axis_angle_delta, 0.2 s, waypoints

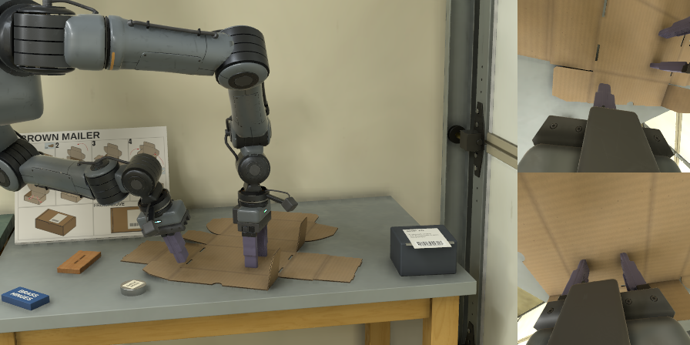R 514 -220 835, 0 0 -100, 87 49 0, 60. L 357 -155 866, 38 -5 -92, 47 -85 24, 0. Base. Camera -609 -1456 1471, 65 71 -26, 73 -68 -3

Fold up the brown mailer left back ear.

right position: -0.6 0.1 -1.1; rotation: 0.43 0.33 -0.84 0.3
left position: 0.1 -0.3 -1.9; rotation: -0.34 0.12 -0.93 0.1
base: 0.0 0.0 0.0
